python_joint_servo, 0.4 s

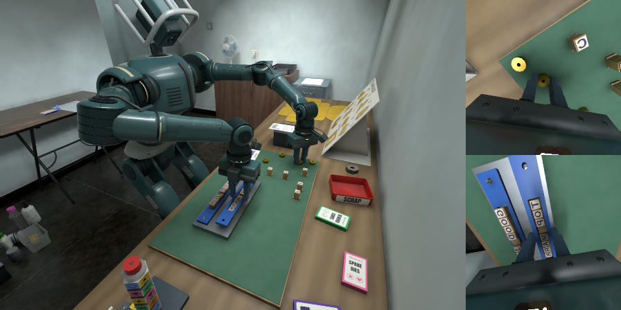R joints 100 48 -112 100 -86 75 -40, 471 -238 65, 0 0 -100, 100 0 0, 33. L joints 93 9 -115 53 -73 72 -2, 591 87 30, 1 0 -100, -68 -73 -1, 24. Torso joints 341. Base. Camera 686 -713 511, -38 77 -51, 90 43 -2
right.servo_j([1.752, 0.841, -1.949, 1.746, -1.493, 1.313, -0.694])
right.gripper.move(0.033)
left.servo_j([1.620, 0.159, -2.004, 0.930, -1.275, 1.260, -0.032])
left.gripper.move(0.024)
torso.move(0.341)
base.move(0.000, 0.000, 0.000)

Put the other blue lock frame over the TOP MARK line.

right.servo_j([1.738, 0.840, -1.953, 1.744, -1.505, 1.299, -0.693])
right.gripper.move(0.001)
left.servo_j([1.620, 0.159, -2.004, 0.931, -1.275, 1.261, -0.031])
left.gripper.move(0.000)
